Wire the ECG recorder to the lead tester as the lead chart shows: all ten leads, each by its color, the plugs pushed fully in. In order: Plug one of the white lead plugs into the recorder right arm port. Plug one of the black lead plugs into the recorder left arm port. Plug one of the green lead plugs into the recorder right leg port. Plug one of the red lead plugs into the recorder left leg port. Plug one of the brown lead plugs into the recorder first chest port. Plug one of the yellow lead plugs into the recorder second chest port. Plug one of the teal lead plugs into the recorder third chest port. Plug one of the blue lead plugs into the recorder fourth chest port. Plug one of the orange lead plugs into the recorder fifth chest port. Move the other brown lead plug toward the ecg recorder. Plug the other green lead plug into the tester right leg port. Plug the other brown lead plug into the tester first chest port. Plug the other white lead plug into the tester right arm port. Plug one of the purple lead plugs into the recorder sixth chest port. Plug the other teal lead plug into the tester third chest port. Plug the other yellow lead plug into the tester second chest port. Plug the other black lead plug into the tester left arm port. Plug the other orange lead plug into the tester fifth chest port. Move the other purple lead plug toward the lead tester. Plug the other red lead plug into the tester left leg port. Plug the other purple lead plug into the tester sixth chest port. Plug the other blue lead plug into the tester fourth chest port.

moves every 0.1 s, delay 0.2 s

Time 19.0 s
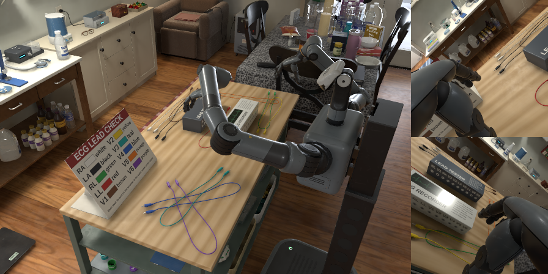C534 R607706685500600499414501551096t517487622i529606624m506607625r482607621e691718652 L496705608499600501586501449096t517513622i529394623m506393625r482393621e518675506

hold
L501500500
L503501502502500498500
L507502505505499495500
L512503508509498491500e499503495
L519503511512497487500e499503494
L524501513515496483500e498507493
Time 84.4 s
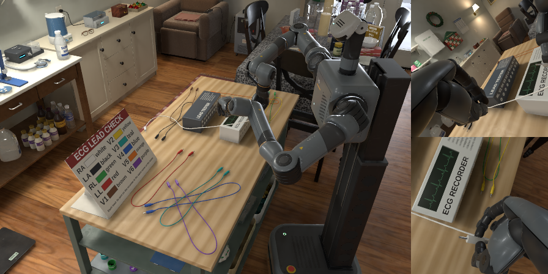C534 R558728635453577458549563561000t516534608i525554610m506545563r486543556e620653704 L524714612486591538531541414000t516460623i524449624m506450624r487448621e568695492

R500556505495504501500 L519537544505514501500
R490549508497503501500 L517537540505512501500
R487539508498503501500 L515536535504510500500
R491521504 L511529526503507500500
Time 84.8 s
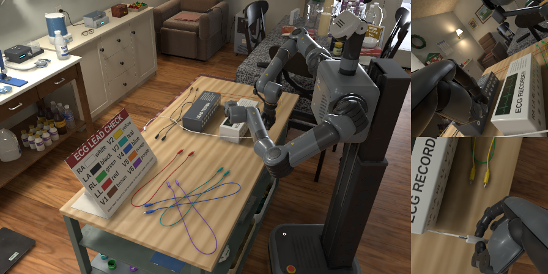C534 R567755635447572456553569550000t516534608i525554610m506545563r486543556e621662705 L534731635496587548507549413000t516460623i524449624m506450624r487448621e565698506

R497506501 L508522517501504500500
L504512508501502500500
L501504502
hold
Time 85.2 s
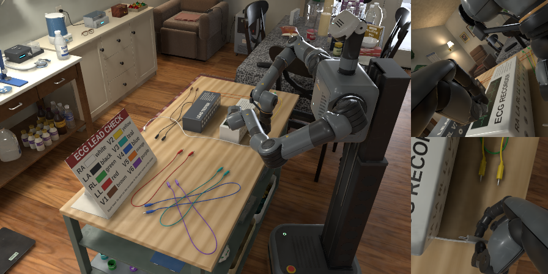C534 R563766637445571456553570547000t516534608i525554610m506545563r486543556e619670705 L540744648502585552497552415000t516460623i524449624m506450624r487448621e563700519

hold
hold
R496504504499498497500 L499509503501501499500
R492508508497497495500 L499518505502502498500
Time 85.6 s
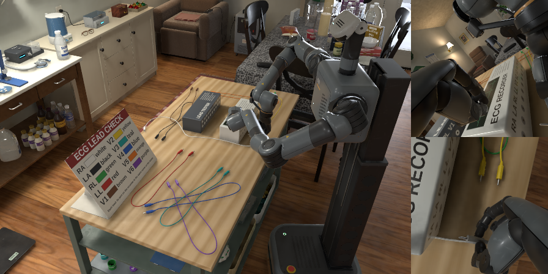C534 R563766637445571456553570547000t516534608i525554610m506545563r486543556e619670705 L540746648502585553496553415000t516460623i524449624m506450624r487448621e563700520

R491509509497496494500 L500518504502502498500
R491507509497496493500 L500513502
R491505507497496493500 L500510500
R491504506497497495500 L500511498t501489496i499508497m500503498
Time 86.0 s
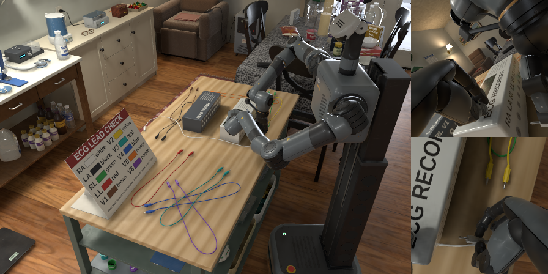C534 R561768639450572453555569547000t516534608i525554610m506545563r486543556e618671705 L540750650505584554496554416000t516460623i524449624m506450624r487448621e567706523

R492503505498498497500 L500512499t503480492i499515494m500507497
R494502504 L500513501t503477489i499518492m500509496
R495501503 Lt503480489e501500503
R495501504 L500511502t503484492i498519493r500504500
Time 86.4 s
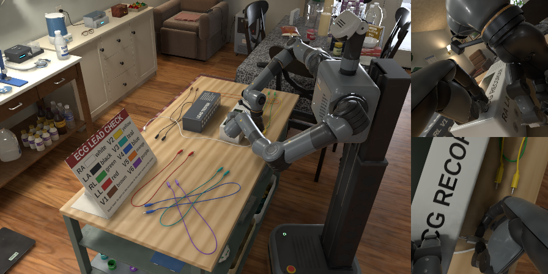C534 R558770642460575447559566547000t516534608i525554610m506545563r486543556e617673704 L540753649505583555496556417000t517454621i524446625m506449624r487448621e568707523

R495501504 Lt502489495i499516494m500507497
R495501503 Lt502493497i499513495m500506498
R496501503 Lt501498500i499510497m500504499
Lt501501501i499508497m500503499
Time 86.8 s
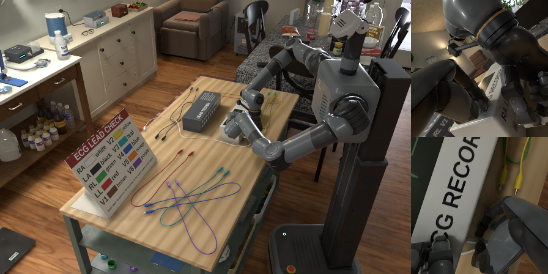C534 R556770643460575447559566548000t516534608i525554610m506545563r486543556e616673704 L540753649505583556495556417000t516453620i524447626m506449624r487451621e568707523

hold
hold
Rt503513494i499487491
Rt502508496i499491494r500501499
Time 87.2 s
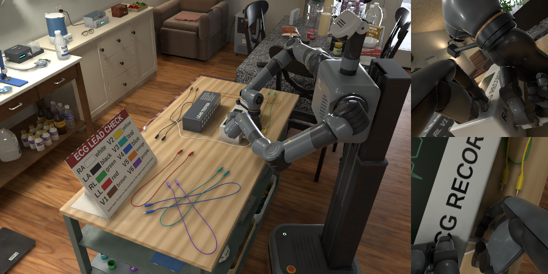C534 R555770643460575447559566548000t516534608i525554610m506545563r486543556e616674704 L540753649505583556496556417000t517453621i524446626m506449625r487452621e568707523

R498502503r500501500
R498502503t503508497
Ri499492495
R498501502
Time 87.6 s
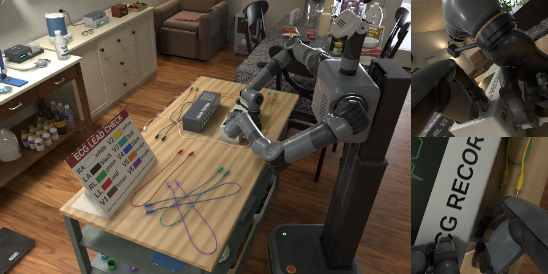C534 R555770643460575447559566548000t516534608i524554610m506545563r486543556e616674704 L540753649505583556496556417000t517453621i524446626m506449625r487452621e568707523

hold
hold
R497501502
R495500502t503510495i499490493 L500513502
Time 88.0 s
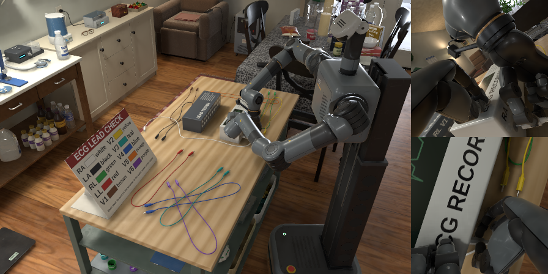C534 R555770644460575447559566548000t516534608i524554610m506545563r486544556e616674704 L540753649505583556496556417000t517453621i524446626m506449625r487452621e568707523

R493500503499500499500t503512495i499489492m500500501
R492500504t504513494i499487491 L500514501
R490500505t505515493i499485490
R489501505t506516492i499484488
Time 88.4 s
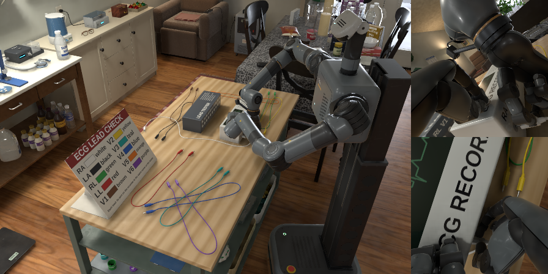C534 R554770644460575447559565547000t515534607i525554610m506545563r486544556e616674704 L540753649505583556496556417000t517453621i524446626m506449625r487452621e568707524

R489501506t506517491i499483487
R488501507
R487501507
R487500507
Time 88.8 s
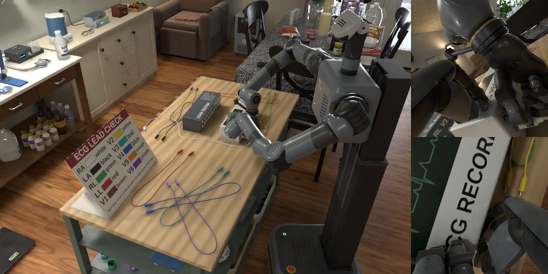C534 R553770644461575446560565547000t513535607i525554610m506545564r486544556e615675704 L540753649504583556495556417000t516453621i524446626m506448625r487452621e568707524

R487500507
hold
hold
R491500505501501502500
R494500503
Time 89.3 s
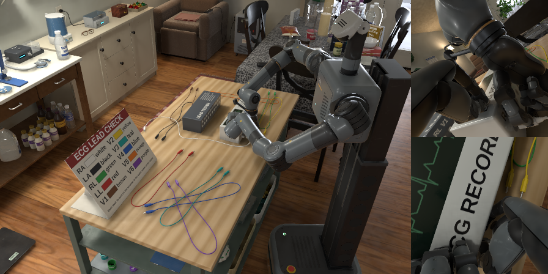C534 R552770644461575446560565547000t511537606i525554610m506545564r486544556e615675704 L540753649504583556495556417000t516453621i524446626m506448625r487452621e568707524

R496500501
R497500500500500501500
R495500501
R493500502
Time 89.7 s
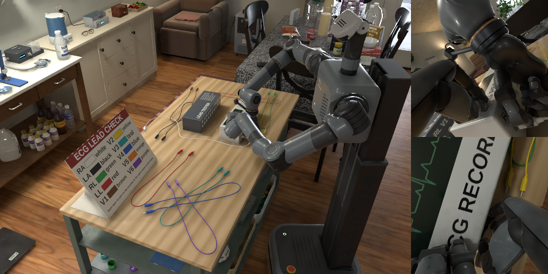C534 R552770644459575447559566547000t512536606i525554610m506545564r486544556e615675704 L540753649505583556496556417000t517453621i524446626m506448625r487452621e568707523

R491500504t507515492i499483488
R489500505
R488500505
R487500505
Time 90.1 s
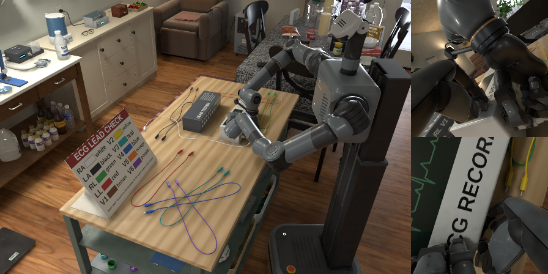C534 R552770644459574448559566547000t513536607i525554610m506545564r486544556e615675704 L540753649505583556495556417000t516453621i524446626m506448625r487452621e568707524

R487500505
hold
hold
R491500504500499501500
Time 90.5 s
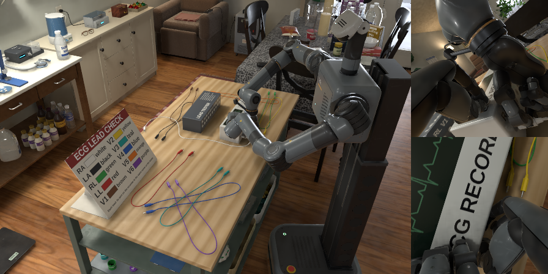C534 R552770644459575447559565547000t511537606i525554610m506545564r486544556e615675704 L540753649504583556495556417000t516453621i524446626m506448625r487452621e568707524

R494500502
R496501500
R497501499
R495501500
R493501501
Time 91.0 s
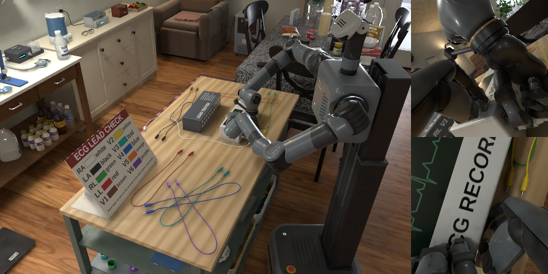C534 R552770644459574447559566547000t512536606i525554610m506545564r486544556e615675704 L540753649505583556496556417000t516453621i524446626m506448625r487452621e568707523

R490501503
R488501504
R487501504
R486501505
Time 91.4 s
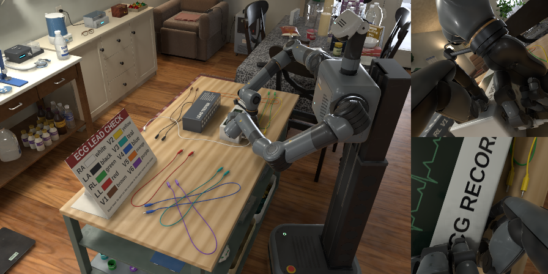C534 R552770644459574447559566547000t512536606i525554610m506545564r486544556e615675704 L540753649505583556495556417000t516453621i524446626m506448625r487452621e568707524

hold
hold
R494501503t507511495i499487491
R500501501t503504498i500495497
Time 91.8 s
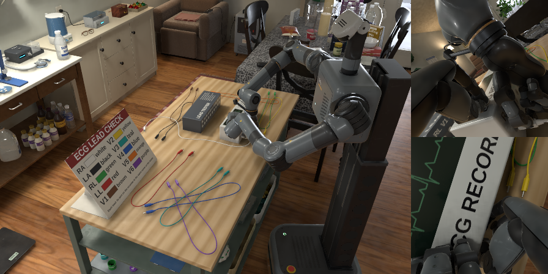C534 R552770644459575447559565547000t511537606i525554610m506545564r486544556e614676703 L540753649504583556495556417000t516453621i524446626m506448625r487452621e568707524

R501501500t500499500i500501500
R501501500t499499500
R500501499501502504500t499498500i500502500
R500501498503504507500i500502500e500494501
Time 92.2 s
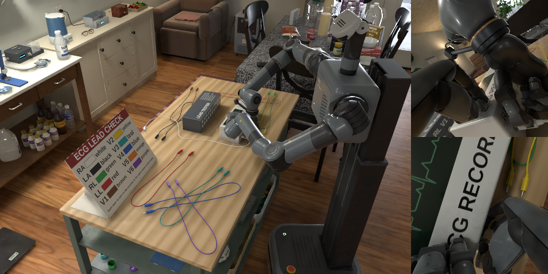C534 R552770644459574447558566547000t511535606i525555610m506545564r486544556e615675704 L540753649505583556496556417000t516453621i524446626m506448625r487452621e568707523

R501501498504506508500t501495500i501507500m500500502r500499502
R500500499504506508500t503491502i501510499m500499505r500498505
R499501500502503505500t505494501m500500506r500497506
R498501501501501502500t504499500i500503499m500500506r500498507
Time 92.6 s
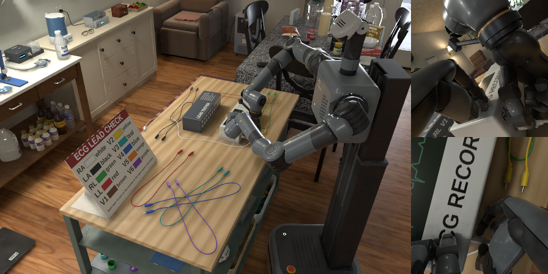C534 R553770643449572453555569547002t511533606i525558610m506545564r486543557e615673704 L540753649505583556496556417000t516453621i524446626m506448625r487452621e568707523

Rt503501500m500500506r500499505
Rt502501500i500498500r500500504
Ri500499500m500500503
hold
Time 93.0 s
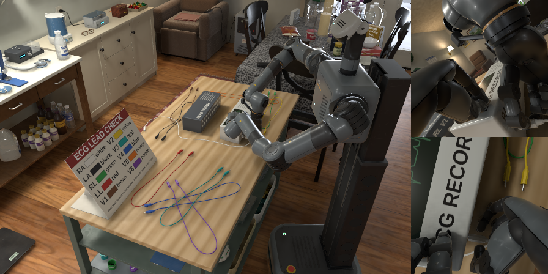C534 R553770643444571456553571547010t516528607i526565609m506544573r487540565e616673704 L540753649505583556495556417000t516453621i524446626m506448625r487452621e568707523

Rt501502500i500498500m500500501
Rt500504500i499495500
Rt500504500
Ri500495500
Rt500502500i499495500
Rt500502500i499495500
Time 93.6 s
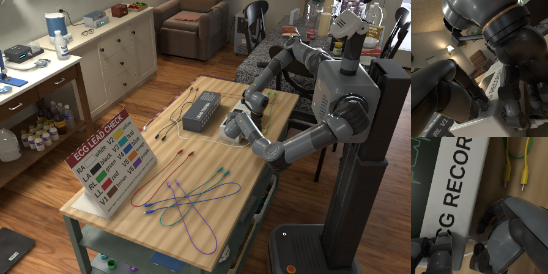C534 R553770643444571456553571547004t517531608i525560609m506544575r487540567e616673704 L540753649505583556495556417000t516453621i524446626m506448625r487452621e568707523

Rt500503500i500501500
Rt501501499i500497498
Rt501507496i499491495m500500497r500500498
Rt502513493i499485491r500500497
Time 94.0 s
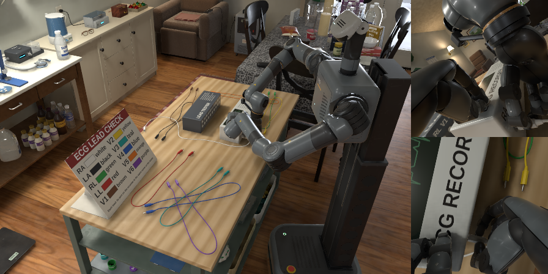C534 R553770643444571456553571547001t517533608i525557609m506544575r487540567e616673704 L540753649505583556495556417000t516453621i524446626m506448625r487452621e568707523

Rt502515493i499486491m500500497
Rt503515492i499485490m500500497r500500497 L500514502
Rm500500497r500500497
R499501502i499484490m500500497
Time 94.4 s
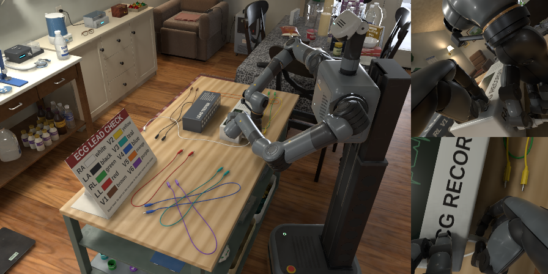C534 R553770643444571456553571547000t517535607i525555608m506544572r487540564e616673704 L540753649505583556495556417000t516453621i524446626m506448625r487452621e568707523

Rm500500497r500500497
hold
Rm500500497r500501497
hold
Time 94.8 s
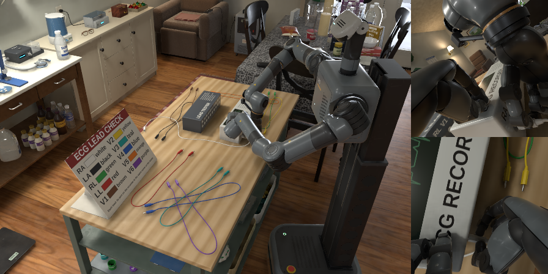C534 R553770643444571456553571547000t517535607i525555609m506544568r487540561e616673704 L540753649505583556495556417000t516453621i524446626m506448625r487452621e568707523

Rm500500497r500501498
hold
hold
Rm500501499r500501499
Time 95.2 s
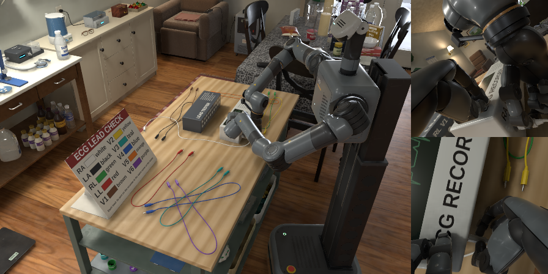C534 R553770643444571456553571547000t517535607i525555609m506544565r487542558e616673704 L540753649505583556495556417000t516453621i524446626m506448625r487452621e568707523

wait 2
R497501502
R495500503
R493500504
R492500504
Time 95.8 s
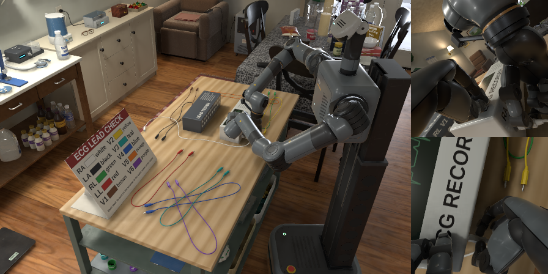C534 R553770643445571456553571547000t517535607i525555609m506545563r486543556e616673704 L540753649505583556495556417000t516453621i524446626m506448625r487452621e568707523

R491500504
R490499505
R488499505
R487499505
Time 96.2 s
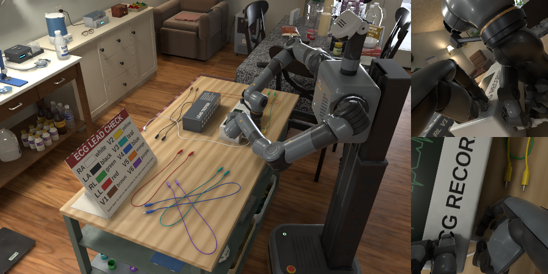C534 R552770643445571456554570547000t515536606i525555609m506545563r486543556e615673704 L540753649505583556495556417000t516453621i524446626m506448625r487452621e568707523

hold
hold
hold
R496500501t504510496i499487492
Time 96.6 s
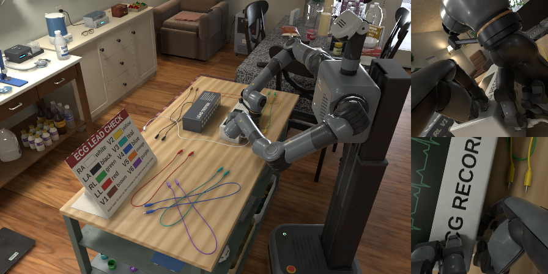C534 R551770644445571456554570547000t515536606i525556609m506545563r486543556e615673704 L540753649505583556495556417000t516453621i524446626m506448625r487452621e568707523

R500500500t502503499i500495498
R501500499t500499500i500501500
R501500499 L500513501
R501500499t499498499i500501499 L500505501
